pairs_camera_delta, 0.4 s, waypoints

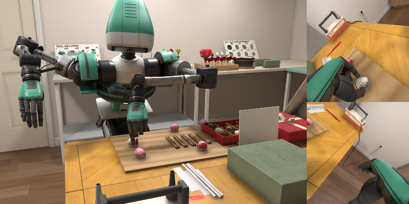R -406 59 978, 1 97 26, 34 24 -91, 96, tips 15 -12 123, 21 106 124, 4 106 125, -13 107 122, -28 104 102. L -75 138 1031, 1 97 26, -2 -26 97, 14, tips 15 -26 124, 15 -66 125, 7 -44 73, -10 -41 65, -21 -39 58. Base. Camera 435, -1 -97 -25

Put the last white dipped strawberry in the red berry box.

R: position x=+0 y=+0 z=+0 | L: position x=+21 y=-40 z=-2 rotation rx=-0.4 ry=+1.5 rz=+0.5 grip=-14 thumb thumb_x=+0 thumb_y=-8 thumb_z=-2 index index_x=+1 index_y=+7 index_z=-2 middle middle_x=+0 middle_y=+0 middle_z=-4 ring ring_x=+0 ring_y=+0 ring_z=-4 little little_x=+0 little_y=+0 little_z=-4 | base forward=+0 left=+0 turn_left=+0.0
